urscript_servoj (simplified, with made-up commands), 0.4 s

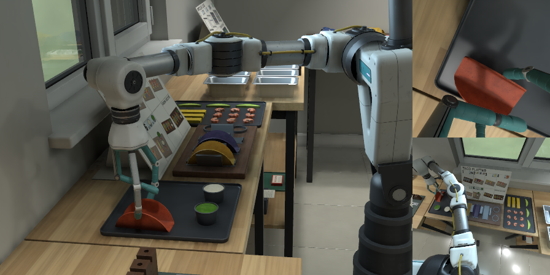R joints 99 -10 -87 41 -90 94 61, 624 193 55, 0 -1 -100, -98 18 -1, 79, tips 0 53 154, 37 21 200, -37 20 200. Torso joints 277. Camera 385 1229 614, 6 -93 -36, -100 -5 -4
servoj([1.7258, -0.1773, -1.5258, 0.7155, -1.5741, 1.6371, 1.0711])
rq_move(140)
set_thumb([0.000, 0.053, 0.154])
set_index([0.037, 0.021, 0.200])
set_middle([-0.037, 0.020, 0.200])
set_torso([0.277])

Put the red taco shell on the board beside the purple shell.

servoj([1.7550, -0.1759, -1.5127, 0.7147, -1.5615, 1.6638, 1.0705])
rq_move(161)
set_index([0.030, 0.020, 0.200])
set_middle([-0.031, 0.020, 0.199])
